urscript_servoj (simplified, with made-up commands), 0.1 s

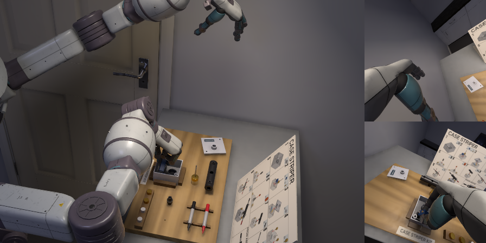R joints 137 32 -94 110 70 -88 105, 740 -3 87, -9 19 -98, 90 -41 -16, 2, tips 22 43 153, 24 74 155, 9 56 79. L joints 150 12 -67 37 53 -105 9, 940 195 477, -16 34 -93, -99 -4 16, 119, tips 21 14 152, 30 -130 154, 6 -130 154. Torso joints 293. Base. Camera 548 -1090 1157, 17 76 -63, 98 -17 6
right: servoj([2.3835, 0.5665, -1.6482, 1.9185, 1.2301, -1.5303, 1.8387])
right: rq_move(251)
right: set_thumb([0.022, 0.043, 0.153])
right: set_index([0.024, 0.074, 0.155])
right: set_middle([0.009, 0.056, 0.079])
left: servoj([2.6102, 0.2026, -1.1648, 0.6502, 0.9224, -1.8360, 0.1591])
left: rq_move(0)
left: set_thumb([0.021, 0.014, 0.152])
left: set_index([0.030, -0.130, 0.154])
left: set_middle([0.006, -0.130, 0.154])
set_torso([0.293])
set_base([0.000, 0.000, 0.0000])

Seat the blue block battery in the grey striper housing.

right: servoj([2.3848, 0.5654, -1.6445, 1.9125, 1.2417, -1.5337, 1.8318])
right: rq_move(255)
right: set_thumb([0.025, 0.061, 0.147])
right: set_index([0.028, 0.056, 0.148])
right: set_middle([0.009, 0.056, 0.078])
left: set_thumb([0.021, 0.013, 0.152])
